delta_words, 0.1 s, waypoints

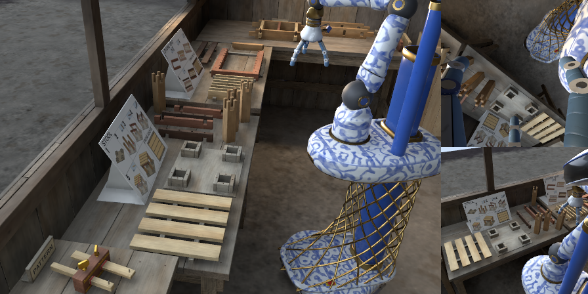R 385 640 1758, 0 100 8, 2 8 -100, 142, tips 0 -82 147, 71 41 147, -71 41 147. Base. Camera 1816, 1 53 85, 100 -3 0

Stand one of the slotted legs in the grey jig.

R left 69 up 28 near 1 tipaway 7 cw 22 tipleft 2
